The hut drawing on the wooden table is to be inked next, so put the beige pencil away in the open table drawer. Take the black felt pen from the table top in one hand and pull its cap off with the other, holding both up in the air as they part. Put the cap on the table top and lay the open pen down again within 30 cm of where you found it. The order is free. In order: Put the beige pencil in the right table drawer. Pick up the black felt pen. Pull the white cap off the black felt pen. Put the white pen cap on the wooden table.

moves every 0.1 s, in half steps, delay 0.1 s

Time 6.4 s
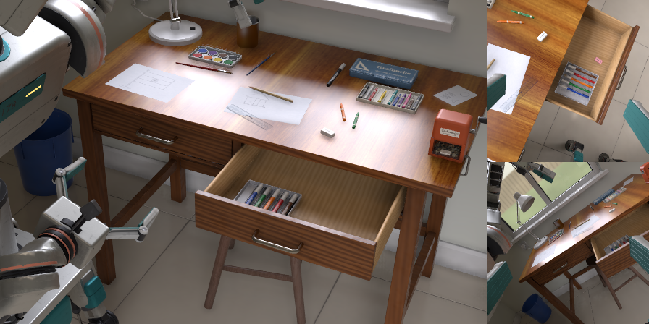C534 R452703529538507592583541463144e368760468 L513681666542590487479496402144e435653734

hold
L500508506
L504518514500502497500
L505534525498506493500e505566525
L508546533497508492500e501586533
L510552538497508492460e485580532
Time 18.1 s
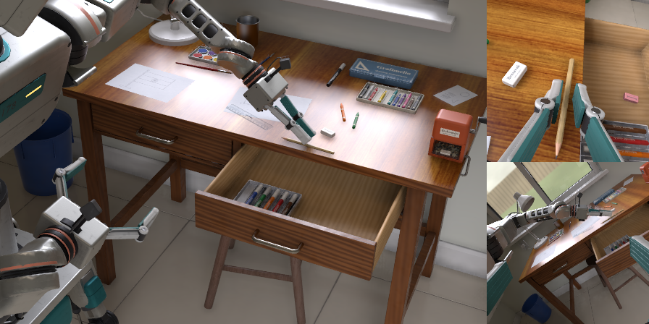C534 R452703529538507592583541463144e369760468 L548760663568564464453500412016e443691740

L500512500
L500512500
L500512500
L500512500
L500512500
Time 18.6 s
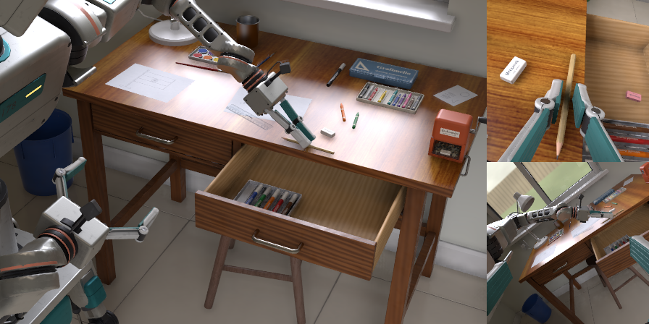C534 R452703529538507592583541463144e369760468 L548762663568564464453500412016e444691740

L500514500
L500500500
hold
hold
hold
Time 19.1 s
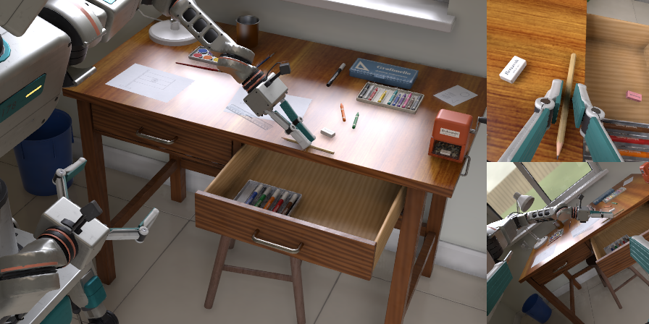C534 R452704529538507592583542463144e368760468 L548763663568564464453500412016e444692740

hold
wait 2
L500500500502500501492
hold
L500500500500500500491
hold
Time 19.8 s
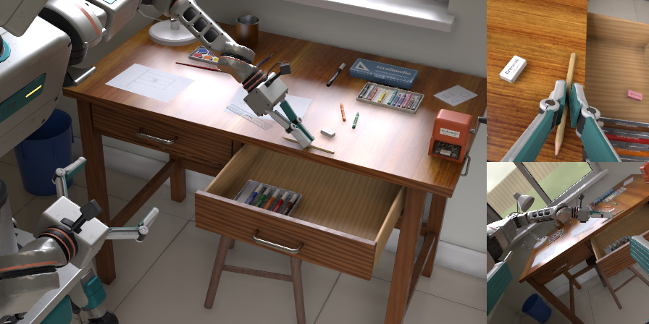C534 R452703529538507592583541463144e369760468 L548763663568565465453500412007e444692740

hold
L500492500
L500484500
L500470500
L500462500
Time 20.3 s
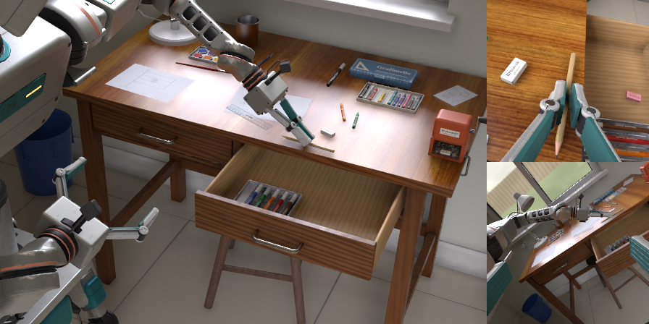C534 R452703529538507592583541463144e369760468 L548760663568564464453500412007e444691740

L500456500
L500458500
L500470500
hold
hold
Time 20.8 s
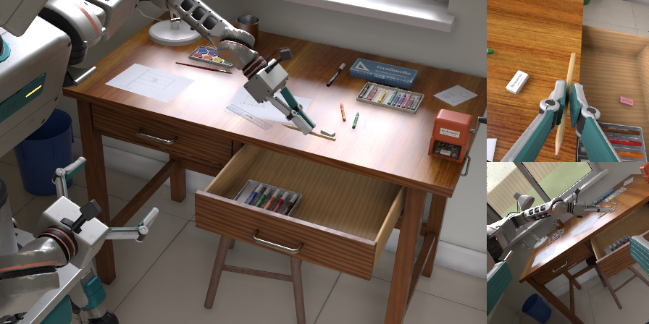C534 R452703529538507592583541463144e369760468 L548753663568564464453500412007e442690741

hold
L506496487
L514494472500502500500
L527490447500506500500
L537486426500510500500
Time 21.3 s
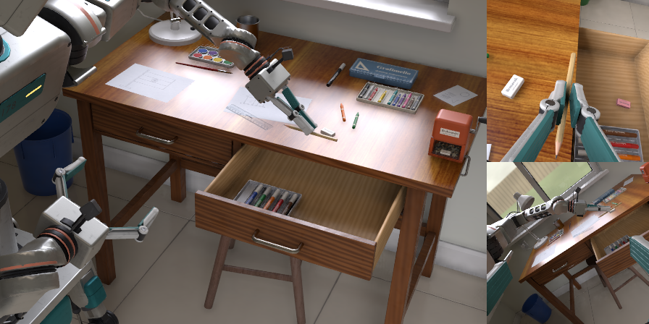C534 R452703529538507592583541463144e369760468 L549752660568564464453500412007e443690740

L547484406500514500500
L553486390500516500500
L557498382500516500500
L558512381500516500500
L554536388500516500500e588530426
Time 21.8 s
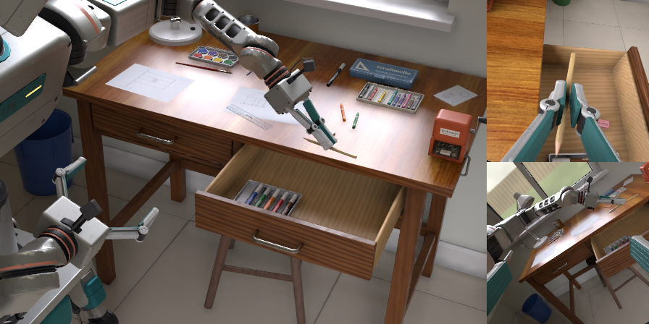C534 R452703529538507592583541462144e369760468 L560750639563564457443500418007e460696730

L550562400500514500500e577532426
L537590424e558538436
L525612447498506499500e540546447
L513626469e525552458
L506628484e516554466
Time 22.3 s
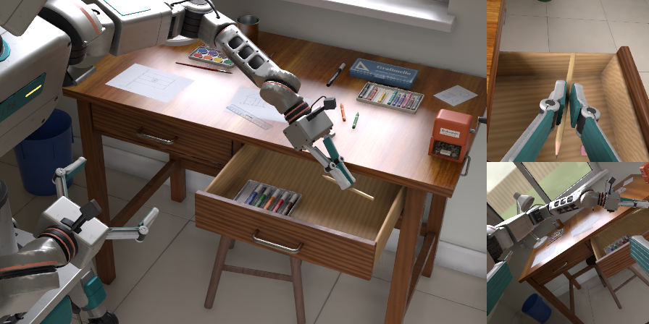C534 R452703529538507592583541463144e368759468 L568766620559565451437499423007e476704715

L502616491
L501596496
L503572497
L501552498
L500530500
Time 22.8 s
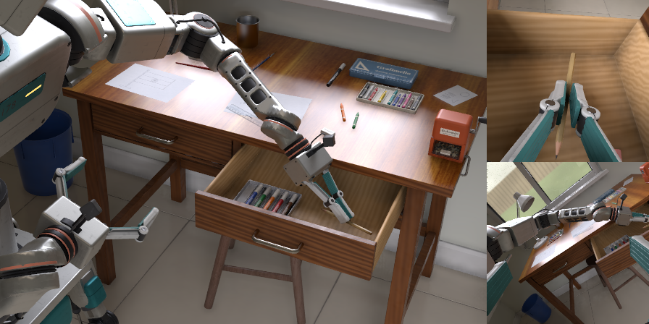C534 R452703529538507592583541462144e368759468 L569788618559564451436499423007e478714709

hold
L500504500
hold
hold
hold
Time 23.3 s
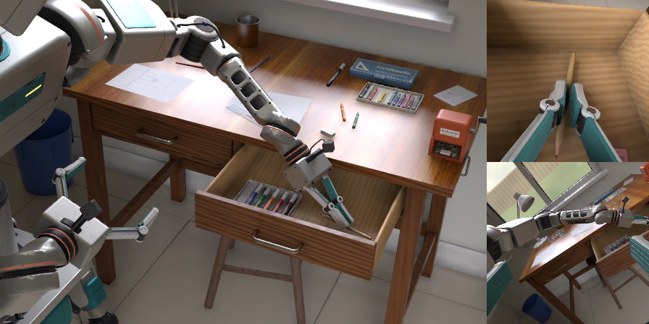C534 R452703529538507592583541463144e368759468 L569791618559564451436499423007e478717708

L499502502
L497506500503502500500
L497510500
L500512500
L500512500500500500500
L500512500
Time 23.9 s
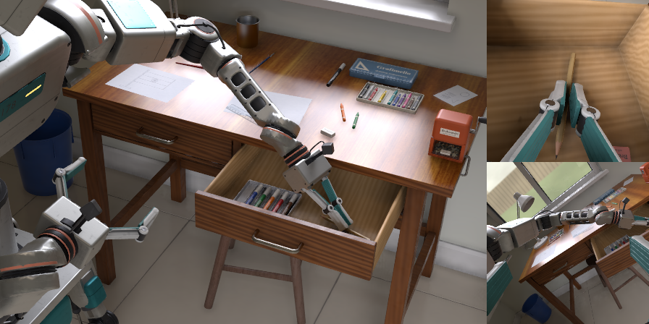C534 R452703529538507592583541463144e368759468 L569793618559565451436500423007e478717707

L500512500
L500512500
L500514500
L500516500
L500500500
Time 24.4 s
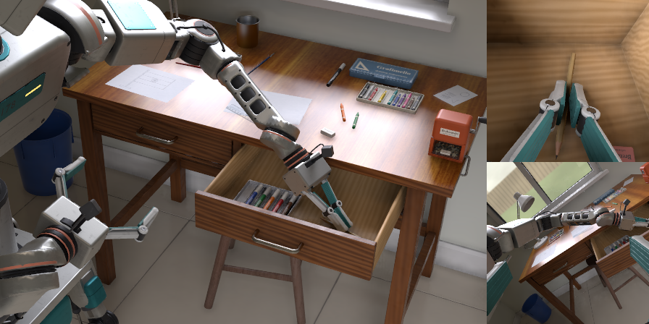C534 R452703529538507592583541463144e368759468 L569794618559564451436500423008e478718707

hold
hold
hold
hold
hold
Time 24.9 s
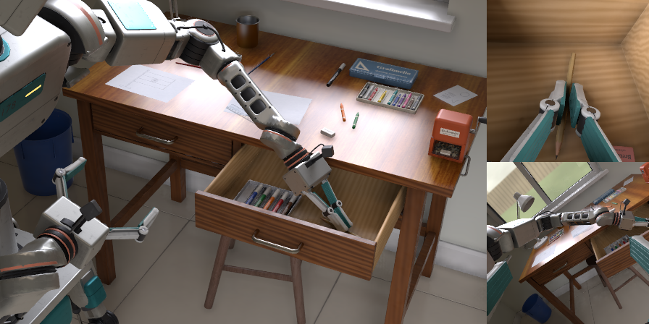C534 R452703529538507592583541463144e368760468 L569794618559565451436500423008e478718707

hold
L500500500500500500518
hold
R500500500
hold
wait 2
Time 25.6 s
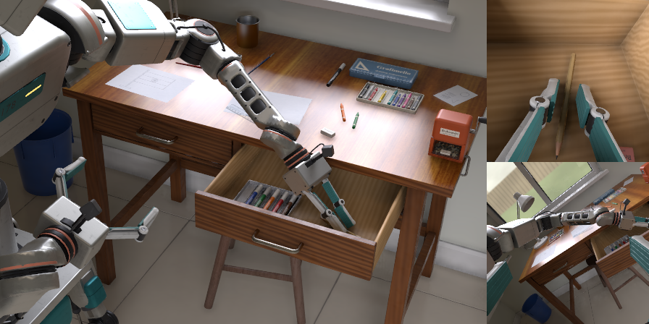C534 R452703529538507592583541463144e368759468 L569794618559564451436500423026e478718707

L500488500
L500472500500498500500
L500446500500490500500
L502424501500478500500
L502400501500468500500
L503384503500462500500e506468505
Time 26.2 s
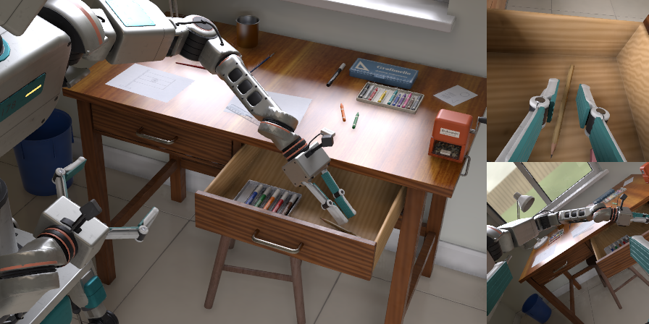C534 R452703529538507592583541463144e368759468 L569784618562565456442500418026e478716709

L502372504500462500500
L502370510500464500500
L502376528501464498500
L504388551501464498500
L503416576501464498500
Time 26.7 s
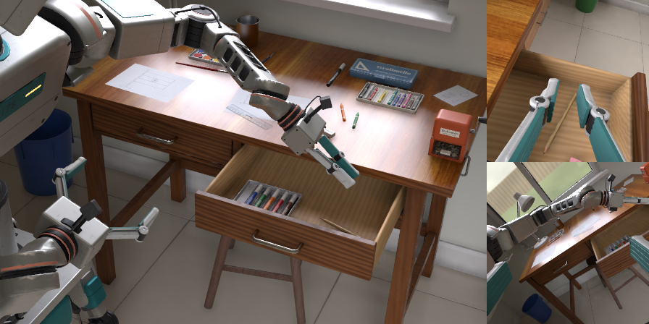C534 R452703529538507592583541463144e368759468 L569757621572564474466500406026e479709710

L504444593501462498500e488456526
L503470598503462500500e488436526
L503484595501464498500e490422521
L502490592500466500500e491418516
L501496599500464500500e491422511
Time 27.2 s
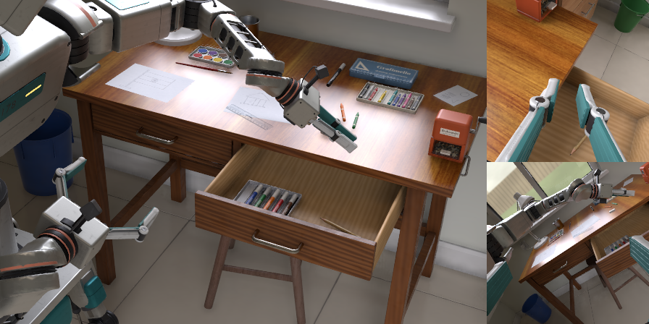C534 R452703529538507592583541463144e368759468 L570747640577563495493501400026e477697715

L503498606502462501500e491430508
L501498612503458500500e490434505
L500496619503456500500e490446505
L502498620503454500500e492458503
L502498623503454500500e492468503
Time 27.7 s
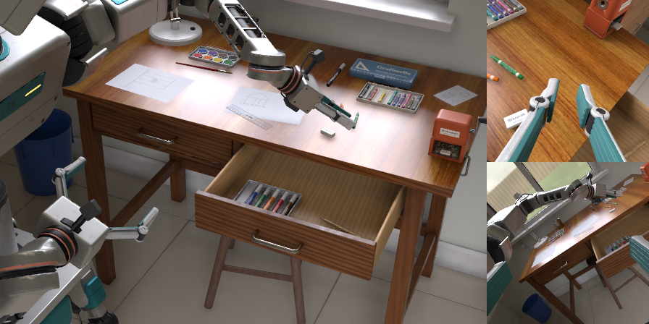C534 R452704529538507592583542463144e368759468 L571746664576563518523501403026e474682717

L502498623501454498500e493478502
L502498623501454498500e496488502
L500502622503454500500e500498500
L500504622503454500500e500498500
L502500620504454498500e501502498
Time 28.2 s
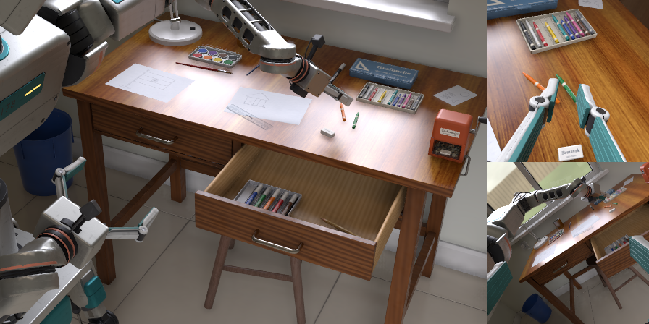C534 R452704529538507592583542463144e368759468 L572746691566562543554502416026e472678719

L500498619503454497500e507510495
L500502619501454498500
L502508620503454500500
L502506623501458498500
L501504628503464497500
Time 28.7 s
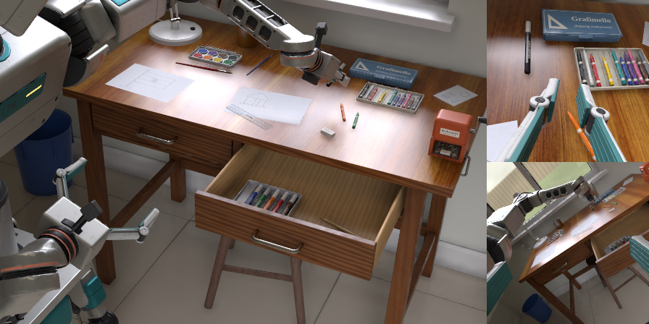C534 R452704529538507592583542463144e368760468 L573747718547561564579502439026e473680718

L502512629503472497500
L507518630503482497500
L507526620
L508534604
L508538576501498498500
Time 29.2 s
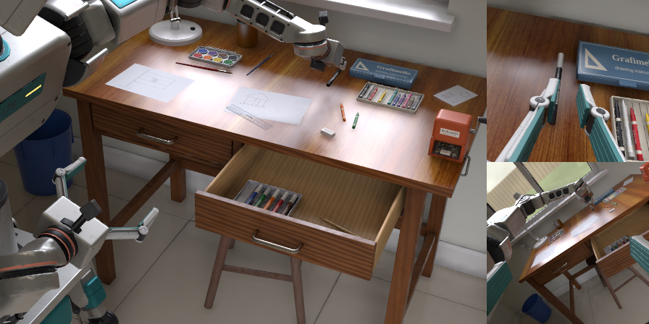C534 R452703529538507592583541462144e368759468 L574751747537560571589501454026e472685720

L509538545501494498500
L507528522501494498500
Le512498486
hold
hold
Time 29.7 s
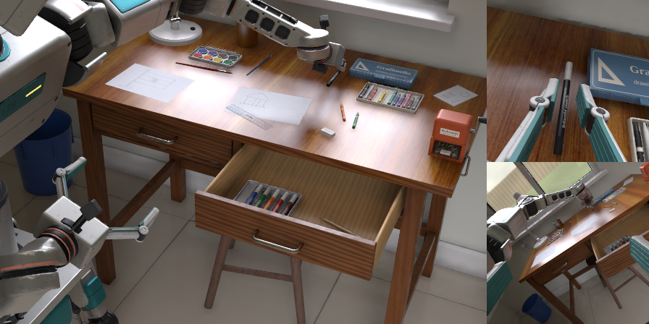C534 R452703529538507592583541463144e368759468 L575757754535559573590500457026e475688718

hold
L500502497500500500500
L498508493500498500500
L496514489
L496522489500496500500
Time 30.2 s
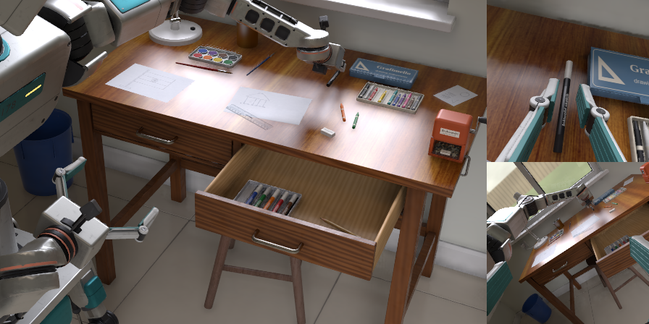C534 R452703529538507592583541463144e368759468 L575757753535559573590500457026e475687717

L497524492
L497524495
L497522497
hold
hold
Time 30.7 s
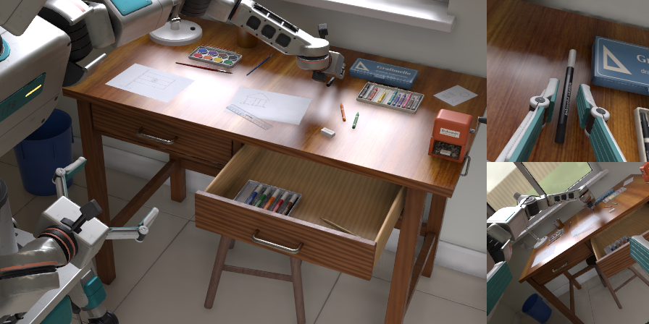C534 R452703529538507592583541463144e368759468 L574762751534559574591500458026e477689715

hold
L500500500500500500474
hold
hold
hold
hold
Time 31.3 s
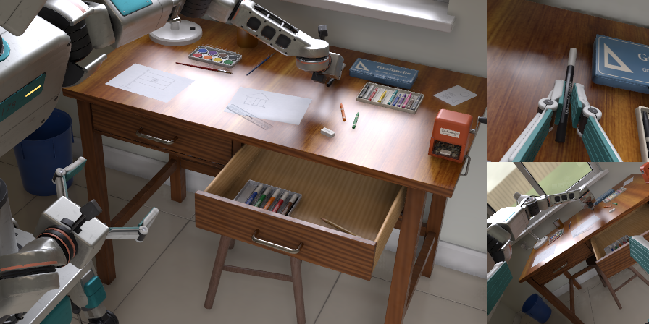C534 R452703529538507592583541463144e368759468 L574762751534559574591500458010e477689715

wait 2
L500492500
L500484500
L500470500
L500462500
L500456500
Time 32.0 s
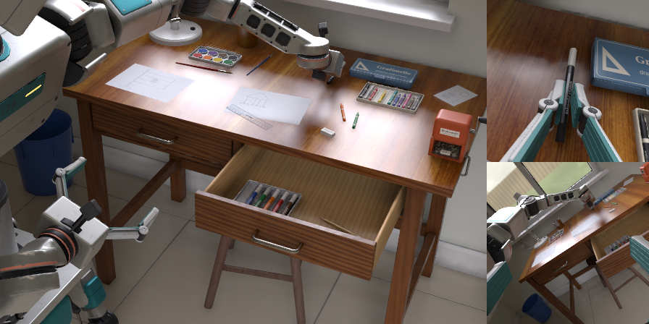C534 R452703529538507592583541463144e368759468 L574760751534559574591500458010e476688716

L499458502
L500470500
hold
hold
L500500500501500498500
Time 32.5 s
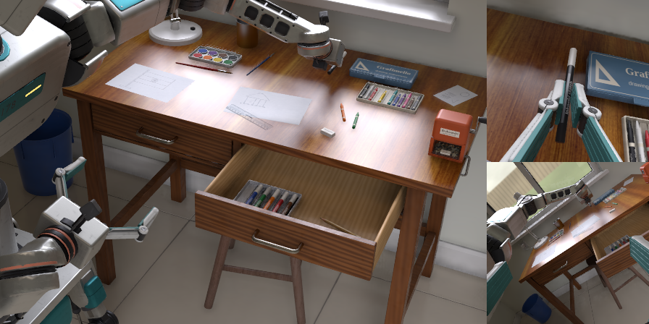C534 R452703529538507592583541463144e368759468 L574752751534559573591500458010e474686718

hold
hold
R505502504498500499500 L497494495500504500500
R509504511497500495500 L491484487499510502500
R516506519494498492500 L484474476493518505500
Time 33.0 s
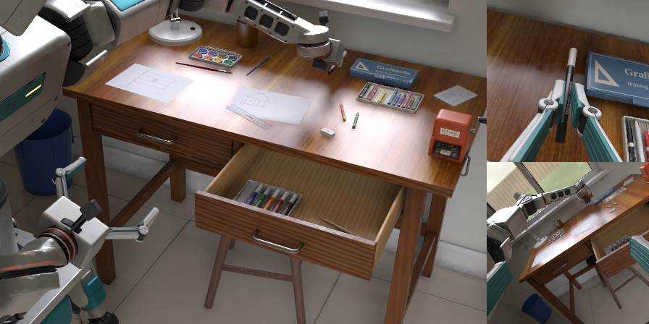C534 R453704530538507592583541462144e369759468 L574752751535558573590500457010e473685719

R520508525491498487500 L479468466489524509500
R528512535487498484500 L475464455484530515500
R537516543486498480500 L472464450481534518500
R541518551483496477500 L469466444481536518500
R545518555481496476500 L466470441484538518500
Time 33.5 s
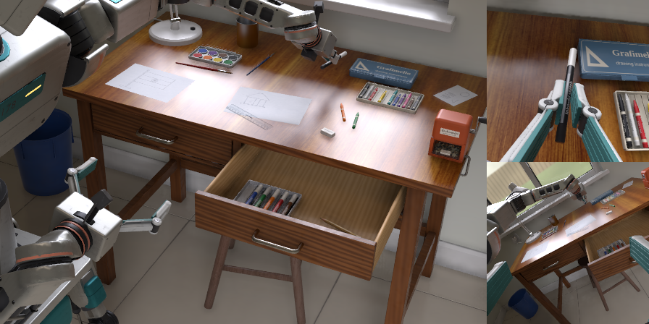C534 R458706535537510592587530461144e373759469 L570745743542567561581502442010e463686728

R545520555480498475500 L463472439490540518500
R547520556480498475500e545494521 L460474436494544516500
R547520556481498473500 L460478433500544513500
R547520556481498473500 L460480433502546510500
R547520556481498473500 L461484432505546507500
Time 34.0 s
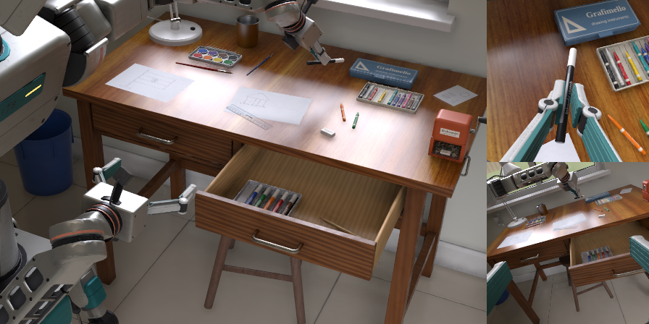C534 R468710548537516591592507461144e383757473 L561739730549576542559506419010e452692736

R547518556480498475500 L460486433505546504500
R547518556480496475500 L460488433505546504500
R547520556480496475500 L460490433505546504500
R547520556481498473500 L460492433506546502500
R545520558481498473500e540490530 L460492433504546501500
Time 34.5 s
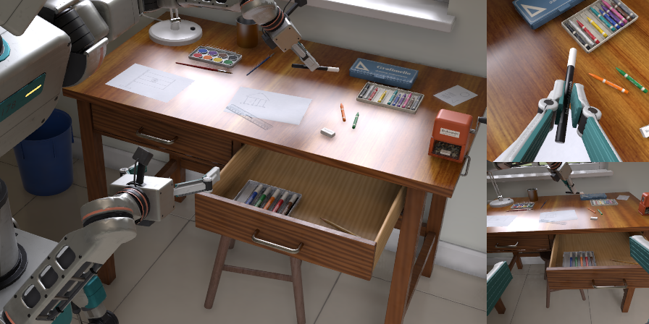C534 R479715561538523589592480466144e395753478 L551736714559577525524512404010e440700741

R545520558481498473500e539490531 L460492433504546501500
R545520558480498475500e539486531 L460494433506548500500
R545520555480498475500e538484530 L460494431506548500500
R544518556480498475500e538484530 L458496432506546500500
R544520559481496473500e536484531 L458496432504546498500
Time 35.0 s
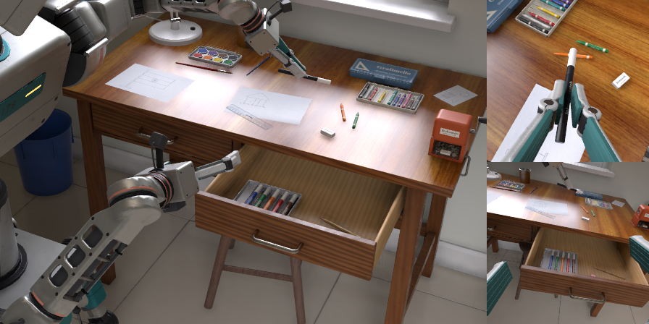C534 R488719573541528587587460472144e402750483 L543734700565576508493517402010e434704743

R544520559481496473460e538484533 L458496432504546498500
R544518559480498472460e536484534 L458496432504548498500
R542518558480498475460e535484536 L458498432504548498500
R542518558480498475500 L460498433504546498500
R542518558481498473460 L458498432505546497500
